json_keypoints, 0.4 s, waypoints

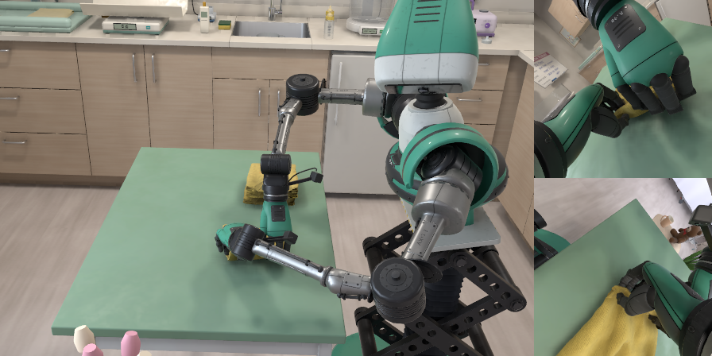R 409 92 19, 7 -26 -96, -14 95 -27, 4, tips 16 42 120, 22 61 124, 4 62 123, -13 62 122, -28 63 109. L 507 117 17, 9 -33 -94, -25 91 -35, 4, tips 17 -44 120, 21 -63 124, 4 -63 124, -12 -61 122, -28 -63 109. Base. Camera 439 1315 850, 0 -89 -46, -100 -2 3
{"right": {"points": [399.9, 123.2, 134.2, 410.3, 80.7, 21.8, 407.0, 103.3, 15.5], "thumb": [16.4, 42.4, 120.3], "index": [21.5, 60.6, 123.5], "middle": [4.1, 61.6, 123.3], "ring": [-12.7, 62.0, 121.8], "little": [-28.0, 63.3, 109.3]}, "left": {"points": [496.7, 157.4, 129.9, 504.5, 128.1, 13.1, 510.4, 106.3, 21.5], "thumb": [16.9, -43.8, 119.5], "index": [20.8, -62.7, 124.3], "middle": [3.6, -63.1, 123.9], "ring": [-12.3, -61.0, 121.6], "little": [-27.7, -63.3, 109.4]}, "base": [0.0, 0.0, 0.000]}

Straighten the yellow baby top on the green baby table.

{"right": {"points": [399.2, 129.7, 130.3, 411.4, 79.8, 21.4, 408.8, 98.3, 14.4], "thumb": [18.3, 60.0, 112.5], "index": [20.2, 47.2, 119.5], "middle": [3.9, 54.8, 121.6], "ring": [-12.7, 58.1, 121.8], "little": [-28.0, 60.2, 109.3]}, "left": {"points": [494.9, 164.9, 122.3, 505.5, 121.3, 10.6, 510.1, 104.0, 19.5], "thumb": [18.0, -60.3, 112.4], "index": [19.9, -46.7, 119.1], "middle": [4.4, -55.0, 121.7], "ring": [-12.3, -57.4, 121.6], "little": [-27.8, -59.7, 109.4]}, "base": [0.0, 0.1, 0.000]}
